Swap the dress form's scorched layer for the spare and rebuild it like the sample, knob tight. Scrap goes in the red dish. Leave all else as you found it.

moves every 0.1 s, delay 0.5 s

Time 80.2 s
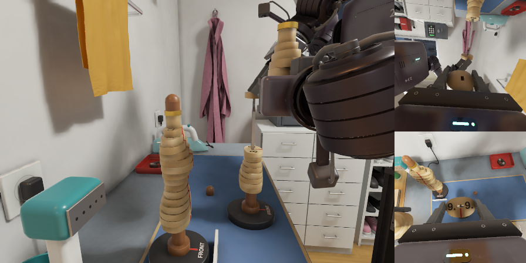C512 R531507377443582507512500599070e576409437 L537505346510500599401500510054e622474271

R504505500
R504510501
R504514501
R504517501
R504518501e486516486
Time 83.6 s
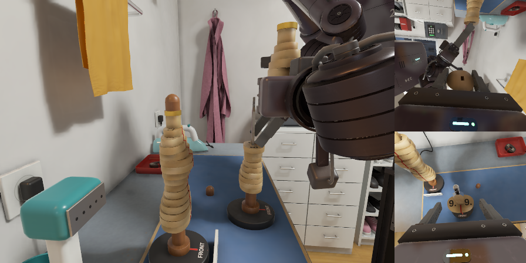C512 R534532377443582507512499599092e565424424 L537505345510500600400500510054e622475271

R467501517497472484500e481521532
R472513522496469488500e473536532
R477525527496468491500e470547529
R483535529497469494500e472552522
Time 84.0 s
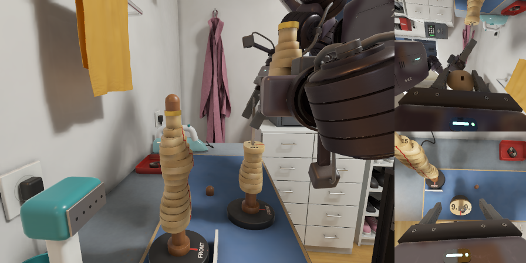C512 R528522377459591506499493600092e565419436 L537505345510500600400500510054e622475272

R488542529498471496500e477548512 L503500504
R494546528500474498500e480543501 L503500509
R499547526502475500500e482540493 L503500515
R503549524504475500500e482543487 L503500522
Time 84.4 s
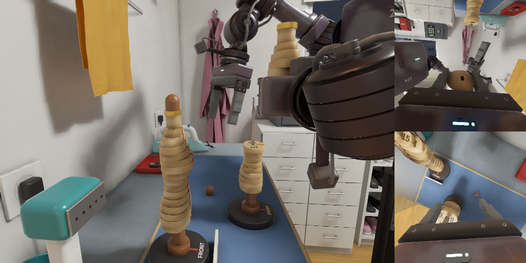C512 R513525385481598490455500589092e559424457 L537505345510500600400500510054e622475271

R505551522507475499500e481543476 L501500529
R507550518509475499500e481539464 L500500535
R508546513510475499500e483536459 L499501536
R508535508509480498500e486532459 L500501536
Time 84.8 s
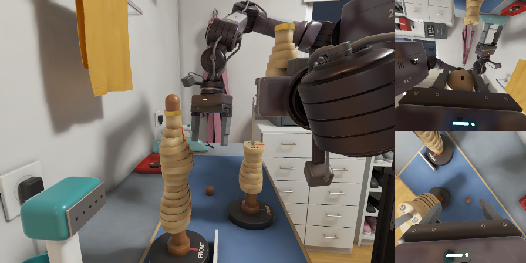C512 R507543396493598483422505563092e552441471 L537505348510500600400500510054e622475272

R508523504507486498500e489525462 L501500535
R508511502504492499500e493517468 L502500533
Re495511474 L502501531e469511522
L503501525e473508520
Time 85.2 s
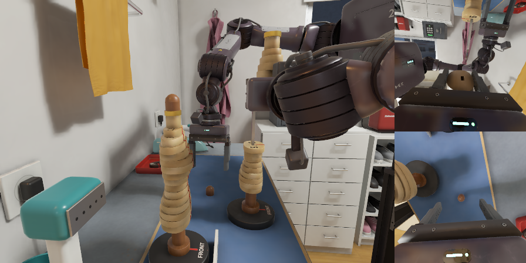C512 R508565405499600492404501529092e548455470 L536505361510500599401500510054e618476273

L503500518e477507518
L503502511e479510517
L502501506e482509515
Le483508514
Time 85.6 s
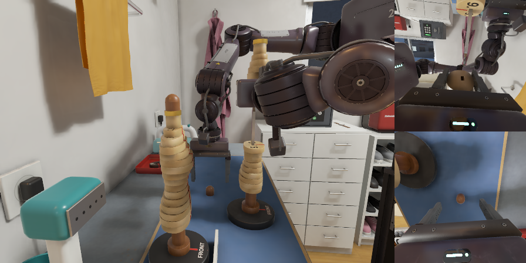C512 R508574406501600500401501512092e545462463 L535505376510500599401500510054e611478277

L502500501
hold
hold
hold
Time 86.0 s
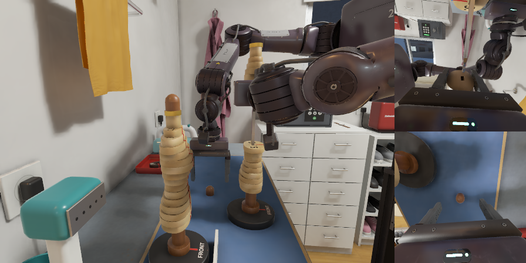C512 R508574406500600500401500512092e545462463 L535505383510500599401500510054e607478279

hold
L502501499
L503501498
hold
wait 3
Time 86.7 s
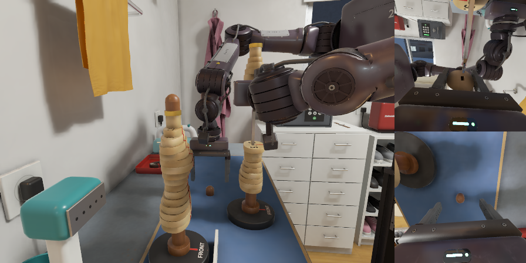C512 R508573406500600500401500512092e545462463 L535505384510500599401500510054e607478280

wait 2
R509505501500499499460 L501501501
R509509501500499499460
R508513502501499499460 L502503500
R507515501 L502504500
R508515501500499500462
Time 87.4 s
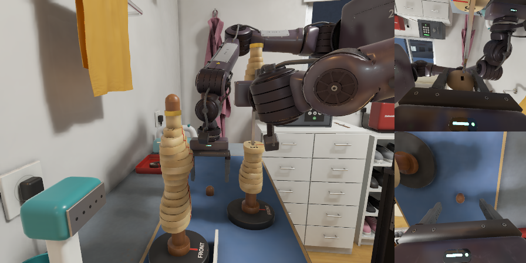C512 R508573406500600500401500512092e545462463 L535506383510500599401500510054e607478279

R508514501 L502502501
R508513502
R507511501
R507508501
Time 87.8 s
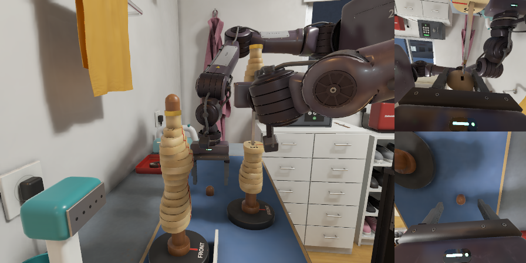C512 R508577406501600500401501512077e545463463 L535506383510500599401500510054e607479279

R508506501
hold
hold
hold
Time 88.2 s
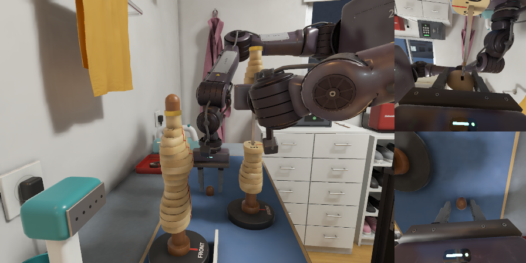C512 R508583406500600500401500512046e545467461 L535507383510500599401500510054e607479280

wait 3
R508501500
hold
hold
R508502501
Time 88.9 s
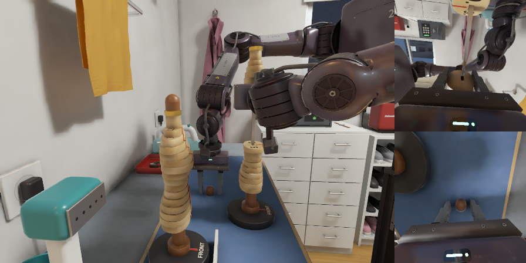C512 R508584406500600500401500512046e545468461 L535507383510500599401500510054e607479280

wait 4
R509502501500499498460 L502501500
R509502501500499498460 L502503500
R509502501501499499460 L502505500
L502505501
L502505500
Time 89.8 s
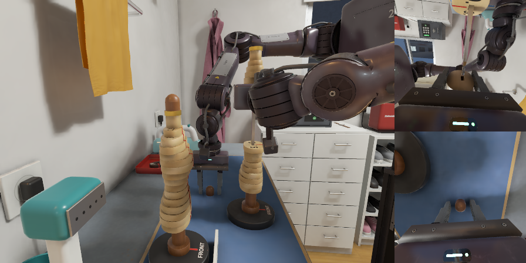C512 R508584406500600500401500512046e545468461 L535507383510500599401500510054e607479280

R509501501500499499465 L502505500
hold
hold
hold
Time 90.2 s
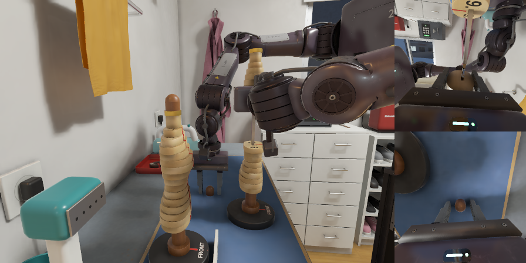C512 R508584406500600500401500512042e544468460 L535508383510500599401500510054e607479280

hold
hold
L502502500
L502504500
L502507501
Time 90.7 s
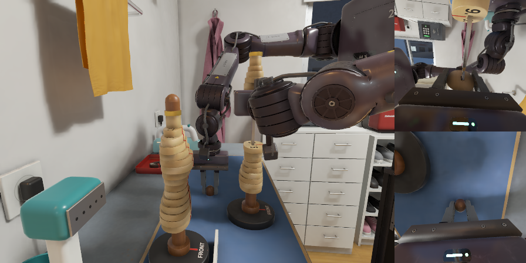C512 R508584406500600500401500512025e545468461 L535510383510500599401500510054e607480280

L502509501
L502511501
L502512500
R509502500 L502512500
L502512500
L502513501
